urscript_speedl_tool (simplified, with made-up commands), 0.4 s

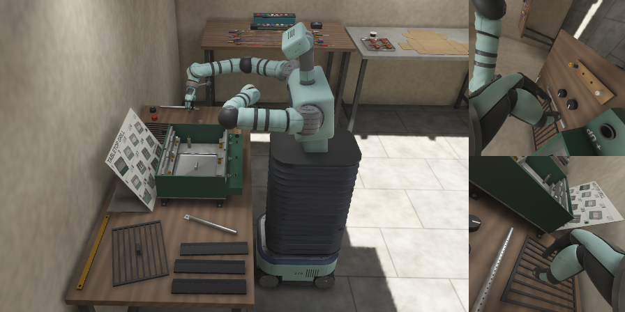R -222 1042 1827, -1 100 0, -36 0 -93, 12, tips 13 22 104, 13 57 106, 5 37 62. L 10 995 1680, -38 92 -6, 15 0 -99, 11, tips 13 -22 105, 13 -56 105, 5 -36 63. Base. Camera 1176, 1 59 81, 100 -1 0

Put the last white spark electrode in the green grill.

right: speedl(in_tool([-0.003, -0.013, 0.005, 0.00, 0.02, 0.00]), a=5)
right: rq_move(215)
right: set_thumb([0.000, 0.000, 0.000])
right: set_index([0.000, 0.000, 0.000])
right: set_middle([0.000, 0.000, 0.000])
left: speedl(in_tool([0.118, -0.053, 0.166, 0.14, -0.09, 0.31]), a=5)
left: rq_move(219)
left: set_thumb([0.000, 0.000, 0.000])
left: set_index([0.000, 0.000, 0.000])
left: set_middle([0.000, 0.000, 0.000])
set_base([0.000, 0.000, 0.000])
